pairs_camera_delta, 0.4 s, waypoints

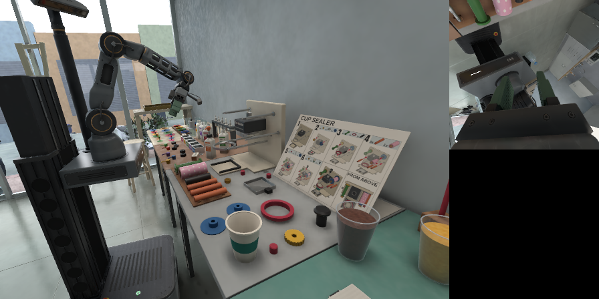R -240 -183 1009, -21 92 -34, 45 -22 -87, 44. Base. Camera 452, -7 -95 -32

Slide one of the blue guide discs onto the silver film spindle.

position x=+60 y=+101 z=-95 rotation rx=-10.1 ry=-12.3 rz=+13.4
